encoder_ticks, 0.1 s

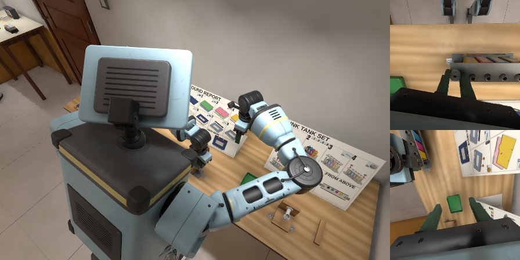R joints 120 41 -88 102 98 -96 -29, 491 -194 291, 0 0 -100, 100 1 0, 65. L joints 93 4 -91 102 72 -91 84, 353 -65 106, -1 -1 -100, 23 97 -1, 23. Torso joints 448. Base. Camera -100 -359 1037, 52 37 -77, 58 -82 -1
3411,2512,1048,3205,3158,953,1719,65,3106,2095,1012,3205,2863,1017,3006,23,448,0,0,2048

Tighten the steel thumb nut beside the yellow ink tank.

3412,2511,1049,3206,3159,952,1720,65,3137,2096,982,3211,2887,1047,2705,17,447,0,0,2048
